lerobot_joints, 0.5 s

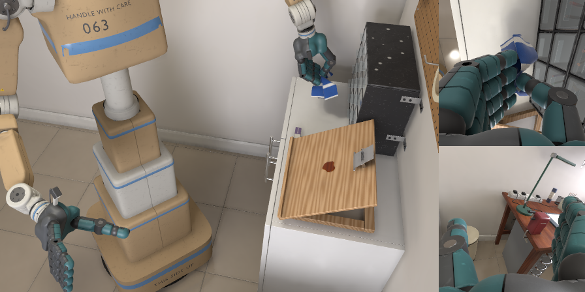R joints -9 20 85 126 -29 -36, 543 -292 973, 91 40 -9, 40 -87 29, 156, tips 0 -96 181, 43 93 184, 14 93 184, -14 93 184, -43 93 184. L joints -37 84 103 55 -50 -114, 266 691 973, 17 30 -94, 64 69 34, 0, tips 0 20 178, 43 -2 183, 14 -2 183, -14 -2 183, -43 -2 183. Torso joints 689. Camera 1192 -310 1920, -60 36 -71, 53 85 -1
{"right_j1.pos": -9.4, "right_j2.pos": 20.1, "right_j3.pos": 85.3, "right_j4.pos": 125.6, "right_j5.pos": -28.8, "right_j6.pos": -36.4, "right_grip.pos": 100, "right_thumb_x.pos": 0.0, "right_thumb_y.pos": -95.8, "right_thumb_z.pos": 180.6, "right_index_x.pos": 42.7, "right_index_y.pos": 92.9, "right_index_z.pos": 183.7, "right_middle_x.pos": 14.2, "right_middle_y.pos": 92.8, "right_middle_z.pos": 183.7, "right_ring_x.pos": -14.2, "right_ring_y.pos": 92.8, "right_ring_z.pos": 183.7, "right_little_x.pos": -42.7, "right_little_y.pos": 92.9, "right_little_z.pos": 183.7, "left_j1.pos": -36.9, "left_j2.pos": 84.4, "left_j3.pos": 102.7, "left_j4.pos": 55.4, "left_j5.pos": -49.6, "left_j6.pos": -114.1, "left_grip.pos": 0, "left_thumb_x.pos": 0.0, "left_thumb_y.pos": 20.5, "left_thumb_z.pos": 178.2, "left_index_x.pos": 42.7, "left_index_y.pos": -2.1, "left_index_z.pos": 182.6, "left_middle_x.pos": 14.2, "left_middle_y.pos": -2.1, "left_middle_z.pos": 182.6, "left_ring_x.pos": -14.2, "left_ring_y.pos": -2.1, "left_ring_z.pos": 182.6, "left_little_x.pos": -42.7, "left_little_y.pos": -2.0, "left_little_z.pos": 182.6, "t1.pos": 689.4}

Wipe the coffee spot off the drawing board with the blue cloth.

{"right_j1.pos": -9.4, "right_j2.pos": 20.1, "right_j3.pos": 85.2, "right_j4.pos": 125.7, "right_j5.pos": -28.9, "right_j6.pos": -36.4, "right_grip.pos": 100, "right_thumb_x.pos": 0.0, "right_thumb_y.pos": -95.8, "right_thumb_z.pos": 180.6, "right_index_x.pos": 42.7, "right_index_y.pos": 92.8, "right_index_z.pos": 183.7, "right_middle_x.pos": 14.2, "right_middle_y.pos": 92.8, "right_middle_z.pos": 183.7, "right_ring_x.pos": -14.2, "right_ring_y.pos": 92.8, "right_ring_z.pos": 183.7, "right_little_x.pos": -42.7, "right_little_y.pos": 92.8, "right_little_z.pos": 183.7, "left_j1.pos": -28.4, "left_j2.pos": 75.5, "left_j3.pos": 110.6, "left_j4.pos": 45.5, "left_j5.pos": -63.8, "left_j6.pos": -110.1, "left_grip.pos": 0, "left_thumb_x.pos": 0.0, "left_thumb_y.pos": -1.8, "left_thumb_z.pos": 168.2, "left_index_x.pos": 42.7, "left_index_y.pos": 7.6, "left_index_z.pos": 178.3, "left_middle_x.pos": 14.2, "left_middle_y.pos": 7.5, "left_middle_z.pos": 178.3, "left_ring_x.pos": -14.2, "left_ring_y.pos": 7.5, "left_ring_z.pos": 178.3, "left_little_x.pos": -42.7, "left_little_y.pos": 6.4, "left_little_z.pos": 178.1, "t1.pos": 689.4}
